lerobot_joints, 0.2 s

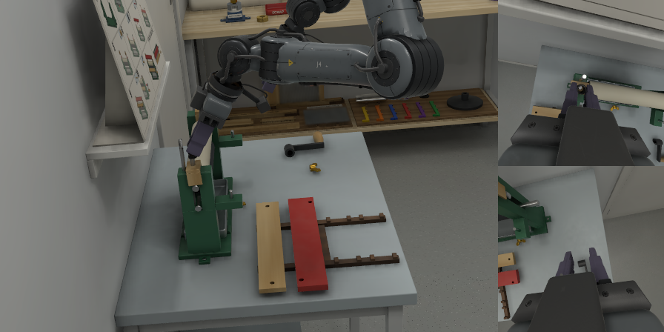R joints -57 18 -3 124 2 -39 17, 193 -281 956, 47 0 -88, 0 -100 0, 32. L joints -16 33 -40 122 27 -65 25, 348 179 1011, 51 0 -86, 0 -100 0, 17. Torso joints 675. Base. Camera 195 1562 1648, 3 -89 -45, -100 1 -9
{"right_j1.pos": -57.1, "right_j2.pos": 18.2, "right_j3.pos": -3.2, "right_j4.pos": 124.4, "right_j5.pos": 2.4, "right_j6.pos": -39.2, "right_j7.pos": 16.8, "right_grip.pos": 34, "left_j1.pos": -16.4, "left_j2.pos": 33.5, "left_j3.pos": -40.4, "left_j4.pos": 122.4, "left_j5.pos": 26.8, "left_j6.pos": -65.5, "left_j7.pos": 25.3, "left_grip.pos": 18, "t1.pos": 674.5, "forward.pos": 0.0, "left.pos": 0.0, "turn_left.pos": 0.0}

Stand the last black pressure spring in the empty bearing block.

{"right_j1.pos": -57.2, "right_j2.pos": 18.2, "right_j3.pos": -3.2, "right_j4.pos": 124.5, "right_j5.pos": 2.4, "right_j6.pos": -39.2, "right_j7.pos": 16.8, "right_grip.pos": 34, "left_j1.pos": -16.5, "left_j2.pos": 33.5, "left_j3.pos": -40.4, "left_j4.pos": 122.7, "left_j5.pos": 26.7, "left_j6.pos": -66.1, "left_j7.pos": 25.2, "left_grip.pos": 0, "t1.pos": 674.1, "forward.pos": 0.0, "left.pos": -0.1, "turn_left.pos": 0.0}
